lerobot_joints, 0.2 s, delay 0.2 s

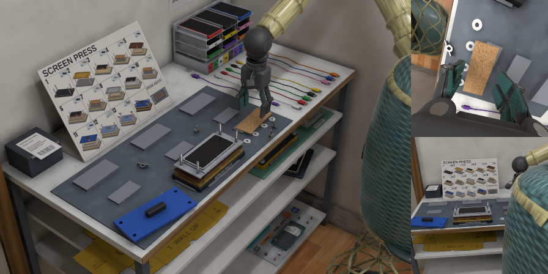R joints 134 41 46 127 -69 -64 -12, 576 -154 70, 0 0 -100, 98 -18 0, 68. Torso joints 491. Base. Camera 81 1346 1107, 33 -74 -59, -91 -40 0
{"j1.pos": 133.8, "j2.pos": 41.4, "j3.pos": 46.5, "j4.pos": 126.8, "j5.pos": -69.1, "j6.pos": -63.7, "j7.pos": -11.7, "grip.pos": 61, "t1.pos": 490.8, "forward.pos": 0.0, "left.pos": 0.0, "turn_left.pos": 0.0}

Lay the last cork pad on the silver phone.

{"j1.pos": 133.9, "j2.pos": 41.6, "j3.pos": 46.0, "j4.pos": 127.0, "j5.pos": -69.5, "j6.pos": -63.7, "j7.pos": -11.8, "grip.pos": 61, "t1.pos": 490.9, "forward.pos": 0.0, "left.pos": 0.0, "turn_left.pos": 0.0}
